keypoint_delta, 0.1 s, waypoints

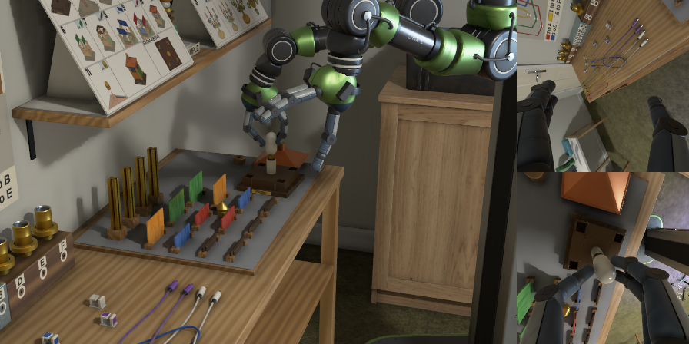R 26 654 1861, 21 98 0, 98 -21 0, 23, tips 0 -21 146, 12 19 147, -12 19 147. L 53 448 1269, -64 71 -31, 64 71 31, 126, tips 0 75 145, 12 -74 147, -12 -74 147. Base. Camera 790, 0 37 93, 100 0 0

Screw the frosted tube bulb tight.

R500499500519497499481505499t500509498i500493499m500493498 L500500500501501500500501501 B500500500
